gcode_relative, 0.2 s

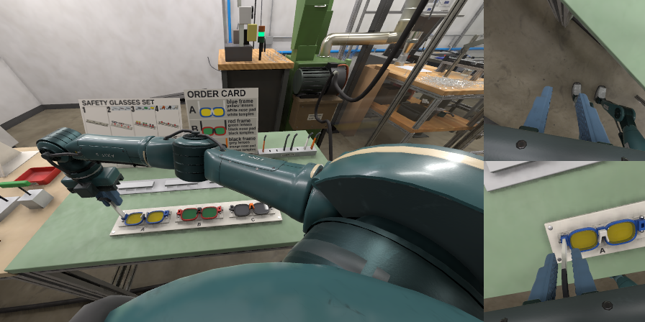R 561 69 105, -1 2 -100, -56 -83 -1, 20. L 461 324 131, 0 0 -100, -9 -100 0, 32. Base. Head -40 42. Camera 94 -53 525, 57 -47 -67, -64 -77 0

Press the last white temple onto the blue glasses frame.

T1 G91 G1 X16.3 Y-20.9 Z10.4
